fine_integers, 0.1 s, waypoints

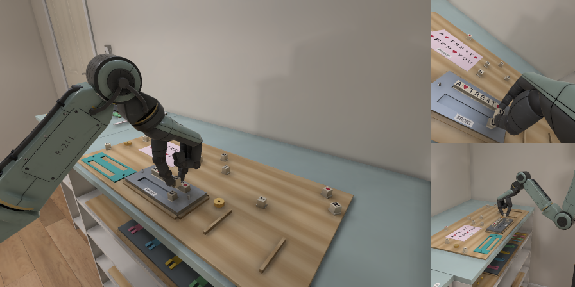R 418 333 937, -3 -5 -100, 65 75 -6, 4, tips 19 38 148, 21 70 151, 8 53 84, -13 49 74. Base. Camera 558 -117 1220, -9 91 -40, 100 10 -1
41847,33317,93677,-10936,-29341,959,401,1926,3793,14845,2141,6951,15053,836,5257,8362,-1332,4879,7400,0,0,0

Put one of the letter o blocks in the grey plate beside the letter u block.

39857,33124,92677,-11080,-29191,963,51,1960,4130,14761,2234,6695,14962,832,5258,8352,-1335,4881,7391,62,-1,-2
